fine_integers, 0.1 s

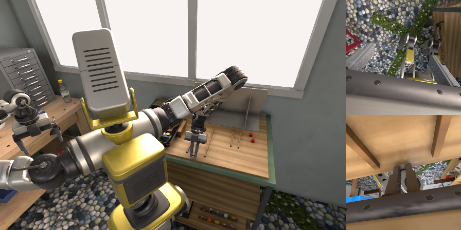R 43 -350 32, -27 43 -86, -85 -53 0, 12. L 290 230 278, 0 0 -100, 0 -100 0, 110. Base. Camera -480 136 768, 68 -48 -56, -60 -80 -5
4345,-34977,3247,-24566,13630,6646,1164,28980,22960,27832,31416,23,50,11000,0,0,0

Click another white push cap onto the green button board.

4345,-34976,3247,-24575,13634,6641,0,28975,22959,27832,31427,11,74,11000,-2,-4,-3
